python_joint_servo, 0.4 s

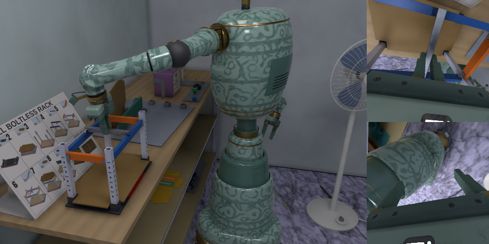R joints 22 -5 116 65 125 98 46, 77 -342 599, 0 49 -87, 1 -87 -49, 110. L joints 86 116 -98 65 -104 102 -54, 91 742 1030, 4 -17 -99, 52 -84 16, 11. Torso joints 397. Base. Camera -885 1314 1566, 65 -63 -42, -71 -71 -2
right.servo_j([0.389, -0.095, 2.033, 1.131, 2.174, 1.711, 0.808])
right.gripper.move(0.110)
left.servo_j([1.501, 2.032, -1.703, 1.130, -1.815, 1.776, -0.950])
left.gripper.move(0.011)
torso.move(0.397)
base.move(0.000, 0.000, 0.000)

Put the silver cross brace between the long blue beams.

right.servo_j([0.389, -0.097, 2.033, 1.133, 2.174, 1.711, 0.807])
left.servo_j([1.532, 2.015, -1.766, 1.101, -1.787, 1.734, -0.952])
left.gripper.move(0.000)
